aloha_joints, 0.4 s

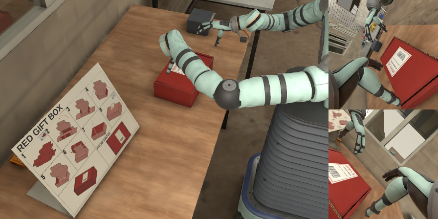R joints 34 39 -32 128 24 -85 77, 530 -136 161, 53 9 -84, 84 10 53, 81, tips 13 -11 103, 18 84 105, 3 84 106. L joints 80 41 -58 70 120 -71 -40, 618 68 157, 25 -3 -97, 3 100 -2, 81, tips 13 10 103, 18 -89 104, 4 -88 105. Torso joints 220. Base. Camera 303 1119 1033, 22 -66 -72, -95 -32 0
[1.390, 0.718, -1.014, 1.220, 2.100, -1.234, -0.699, 1.00, 0.013, 0.010, 0.103, 0.018, -0.089, 0.104, 0.004, -0.088, 0.105, 0.595, 0.684, -0.554, 2.234, 0.415, -1.486, 1.341, 1.00, 0.013, -0.011, 0.103, 0.018, 0.084, 0.105, 0.003, 0.084, 0.106, 0.220, 0.000, 0.000, 0.000]

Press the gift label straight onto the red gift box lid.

[1.370, 0.851, -0.972, 1.327, 2.178, -1.304, -0.677, 1.00, 0.013, 0.011, 0.103, 0.018, -0.089, 0.104, 0.004, -0.089, 0.105, 0.529, 0.804, -0.425, 2.363, 0.560, -1.518, 1.330, 1.00, 0.013, -0.011, 0.103, 0.018, 0.089, 0.104, 0.003, 0.090, 0.106, 0.220, 0.000, 0.000, 0.000]
